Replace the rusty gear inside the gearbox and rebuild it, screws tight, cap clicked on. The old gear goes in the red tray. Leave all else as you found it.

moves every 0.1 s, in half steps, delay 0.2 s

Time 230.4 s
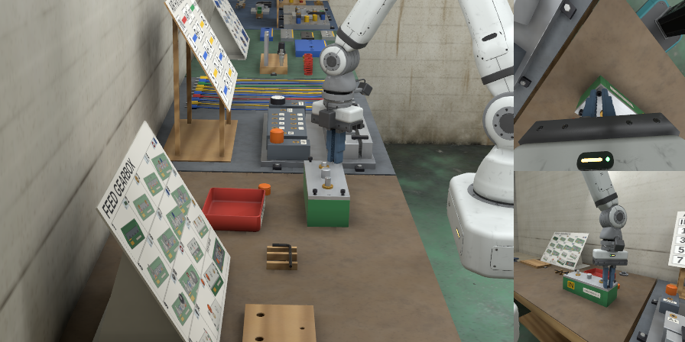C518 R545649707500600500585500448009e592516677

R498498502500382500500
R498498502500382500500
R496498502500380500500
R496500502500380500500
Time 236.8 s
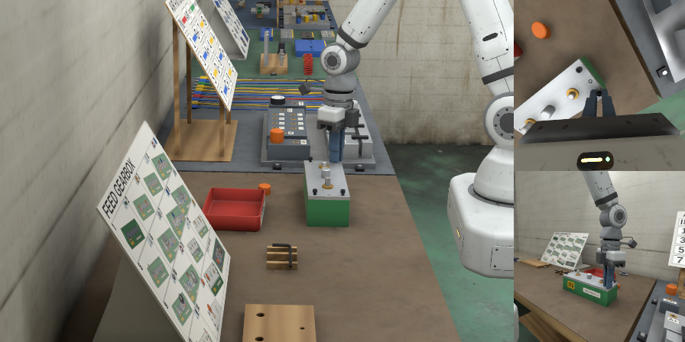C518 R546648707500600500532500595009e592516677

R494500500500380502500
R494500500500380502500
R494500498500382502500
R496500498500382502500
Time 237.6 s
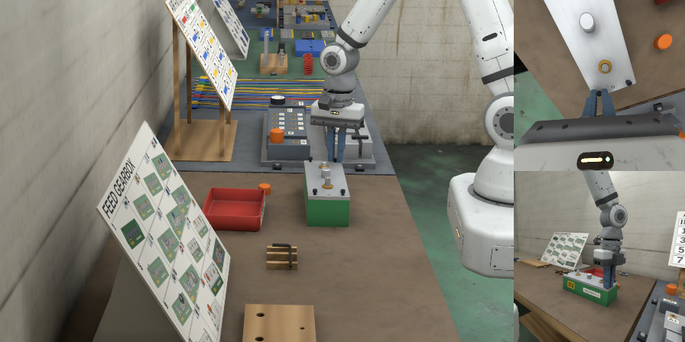C518 R545648708500600500401500510009e592516677

R498500498500390502500
R498500498500430502500
hold
hold
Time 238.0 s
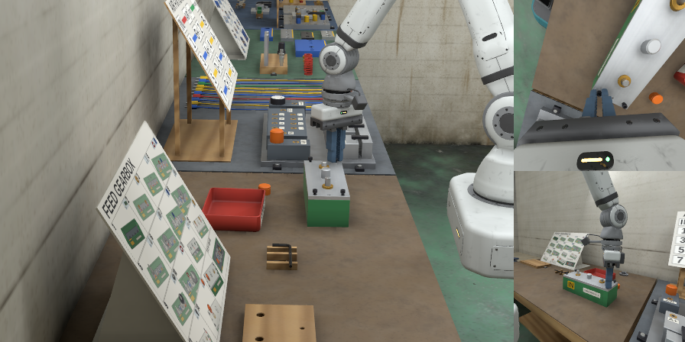C518 R545648708500600500425500434009e592516677

hold
R500500498498550500510
R500500498498600500507
R500500498500620500500
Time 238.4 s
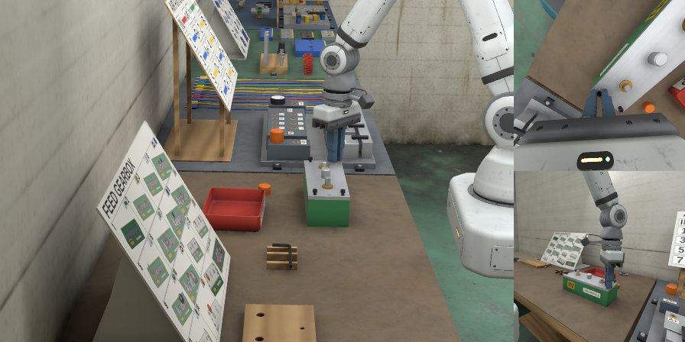C518 R545648708500600501425500434009e592516677

R500500500500620500500
R500500500500618500500
R500500500500618500500
R500498500500618500500
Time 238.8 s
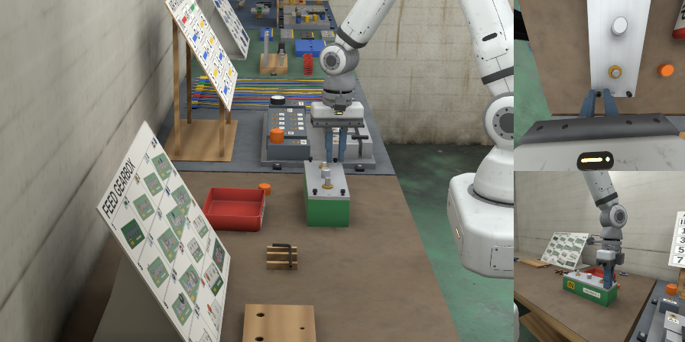C518 R545648707500600500401500516016e592516677

R500498500500618500500
R500500500500620500500
R500500500500620500500
R500500500500618500500
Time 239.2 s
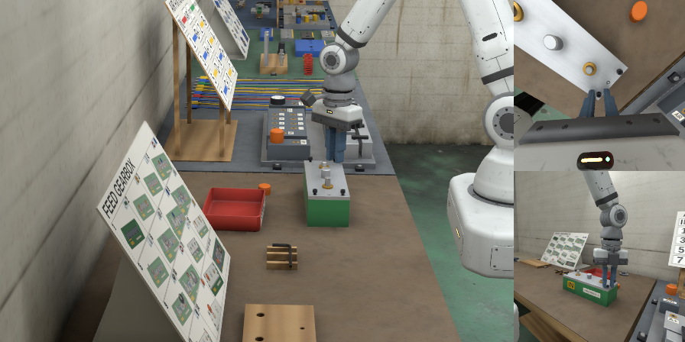C518 R545648707500600500451500587016e592516677

R500500500500618500500
R500500500500618500500
R500500500500618500500
R500500500500618500500
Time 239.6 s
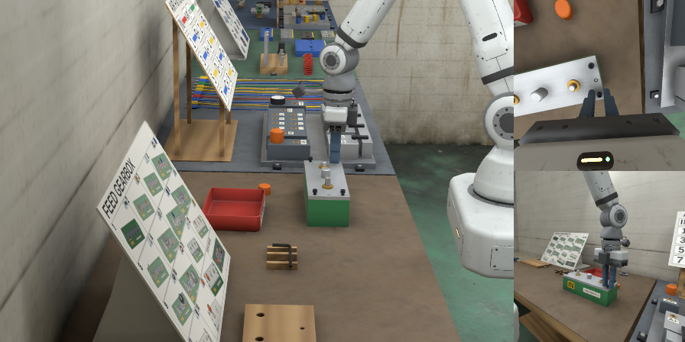C518 R545648707500600500537500593016e592516677

R500500500500620502500
R500498500500620502500
R500498500500618500500
R500500500500618500500
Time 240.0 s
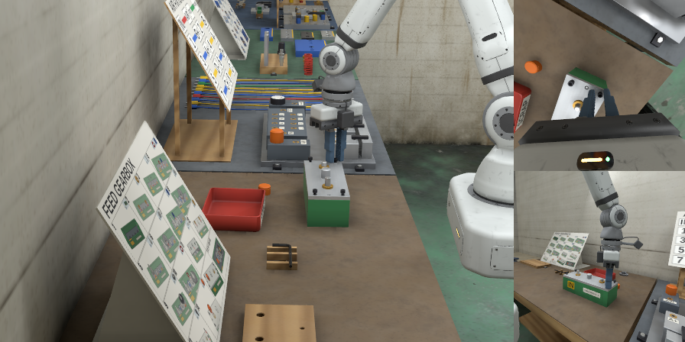C518 R545648707500600500596500528016e592516677

R500500500500618500500
R500500500500618500500
R500500500500620500500
R500500500500620502500
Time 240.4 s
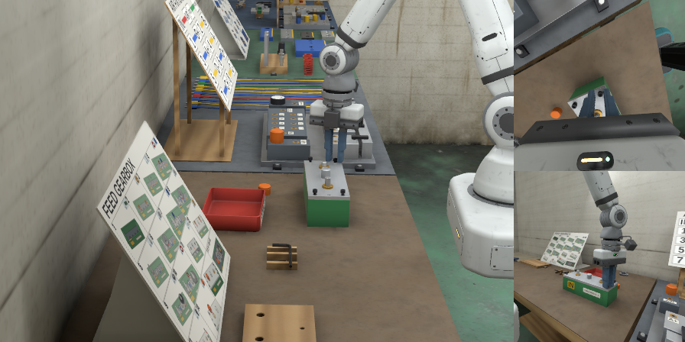C518 R545648707500600500582500443016e592516677

R500500500500618502500
R502500500500618500500
R500500500500602500484
R500498500500520500500
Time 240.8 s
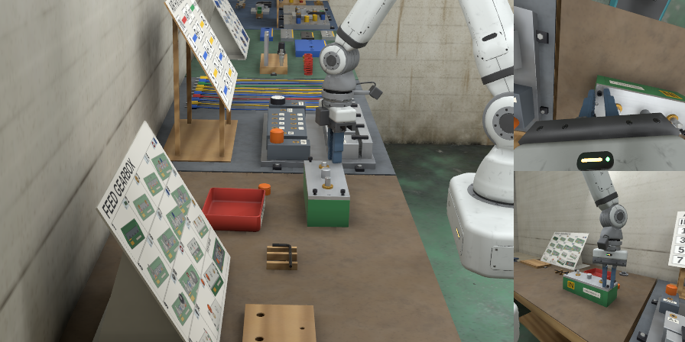C518 R545648707500600500507500400016e592516677

R500498500500430500500
R500500500500388500500
R500500500500382500500
R500500500500382500500
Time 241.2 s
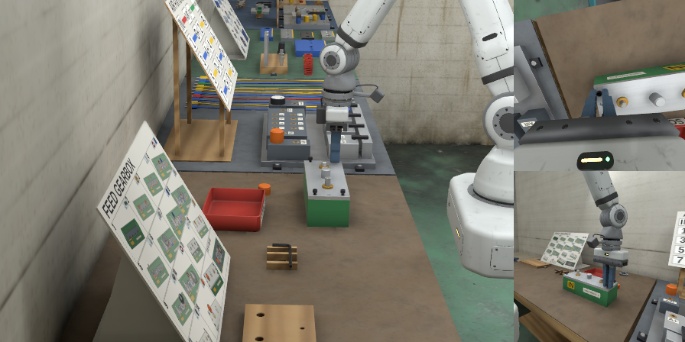C518 R545648707500600500512500401009e592516677

R500500502500380500500
R500500502500380500500
R498500502500382500500
R498500502500382500500
